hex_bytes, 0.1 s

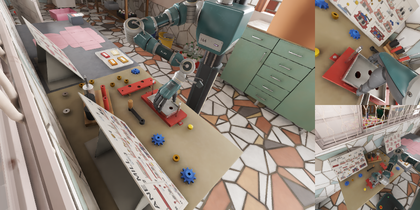R 108 554 556, -1 100 5, -77 2 -64, 95, tips 16 -11 123, 21 99 125, 4 100 125, -13 100 122, -28 95 107. Base. Camera 592, 8 71 70, 99 -11 0

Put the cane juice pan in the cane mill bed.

8107FF80180080080029C800800800800800800800800800800800800800800800800800800
